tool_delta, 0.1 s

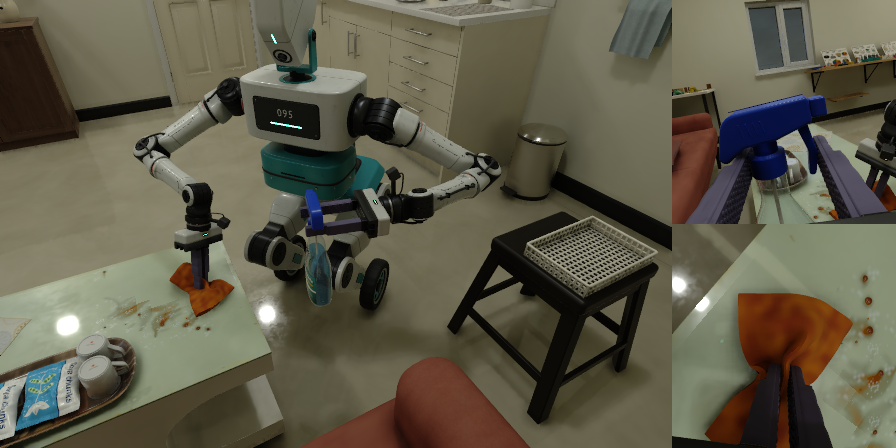R -400 797 820, -8 94 -33, -50 -33 -80, 9. L -70 504 706, -98 0 -22, -22 0 98, 61. Base. Camera 822, -1 59 81, 100 2 0

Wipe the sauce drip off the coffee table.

R494474497503500499497 L501500500500500500497 B500500500
